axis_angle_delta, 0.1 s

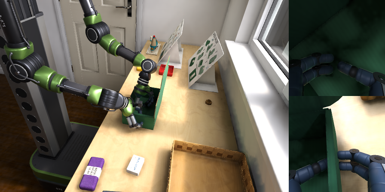R 531 -132 23, 59 -2 -81, -6 -100 -2, 8, tips 0 -16 125, 12 9 128, -12 9 127. L 522 31 0, 24 -2 -97, -66 -74 -15, 6, tips 0 9 124, 12 -14 130, -12 -13 127. Base. Camera 650 -796 698, -14 79 -60, 98 21 5

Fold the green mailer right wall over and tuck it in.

right position: -0.3 0.2 -0.9; rotation: 0.93 0.21 0.30 1.4; gripper: 0.1; thumb: 0.0 1.1 -0.7; index: 0.0 -1.2 -0.5; middle: 0.0 -1.1 -0.5
left position: -0.2 0.1 -0.8; rotation: -0.28 0.74 0.61 0.2; gripper: 1.2; thumb: 0.0 0.5 0.5; index: 0.0 0.1 0.0; middle: 0.0 0.0 0.2
base: 0.0 0.0 0.0
